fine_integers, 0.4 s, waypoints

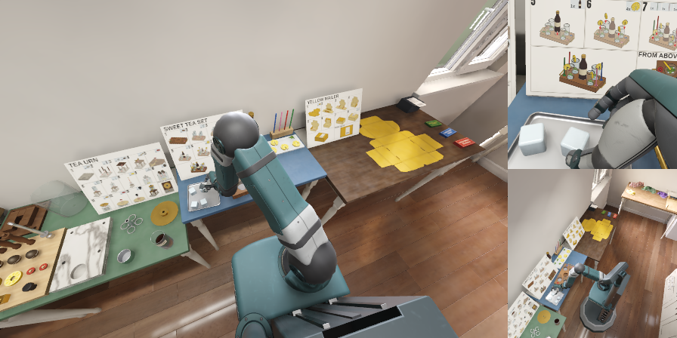R 519 292 53, 11 60 -79, 98 -18 0, 29, tips 15 16 124, 15 78 125, 6 44 74. Base. Head -13 53. Camera 13 156 798, 59 -14 -80, -23 -97 0
51934,29169,5322,-20260,-16818,-6939,2908,1509,1644,12427,1540,7752,12502,596,4353,7412,0,0,0,-2323,9203

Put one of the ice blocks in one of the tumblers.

52023,29945,3928,-20177,-16869,-6936,2906,1523,1634,12427,1544,7756,12500,594,4294,7432,-1,0,0,-2323,9201
